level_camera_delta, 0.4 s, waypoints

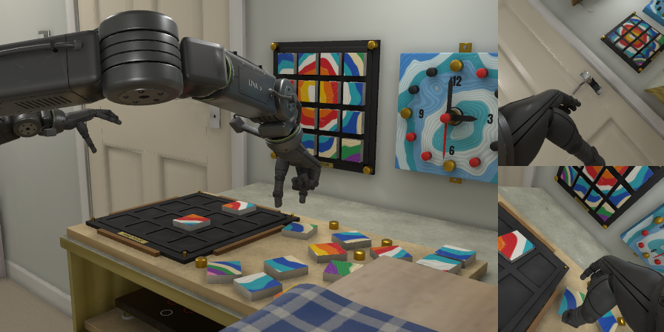R 75 263 939, -9 99 -7, 67 11 73, 39, tips 13 4 105, 12 74 106, 5 36 62, -8 34 56, -18 33 50. L -385 214 1407, 59 71 38, -60 71 -38, 81, tips 13 10 103, 18 -89 104, 3 -90 105, -11 -90 102, -24 -88 86. Base. Camera 344, 0 21 98, 100 1 0

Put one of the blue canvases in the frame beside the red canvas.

R515526484510475491499t500500500i501500500m500500500l499500499 L500500500500500500500
